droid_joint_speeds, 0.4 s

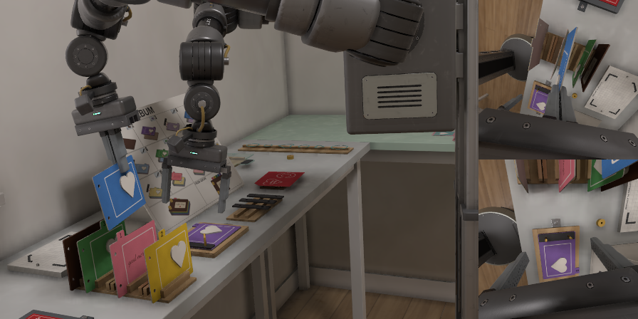R joints 98 -9 -114 98 -64 -5 -72, 459 48 110, 17 5 -98, 98 -4 17, 110. L joints 111 17 -120 86 -70 31 60, 549 177 222, -16 -3 -99, 98 -12 -16, 1. Torso joints 764. Base. Camera 42 1255 499, 24 -94 -24, -97 -23 -8

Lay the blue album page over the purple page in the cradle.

[0.29, 0.01, 0.06, 0.59, -0.02, -0.47, 0.06, 0.00, -0.10, -0.23, -0.10, -0.40, -0.01, 0.65, 0.27, 1.00, -0.004, 0.000, 0.000, 0.000]
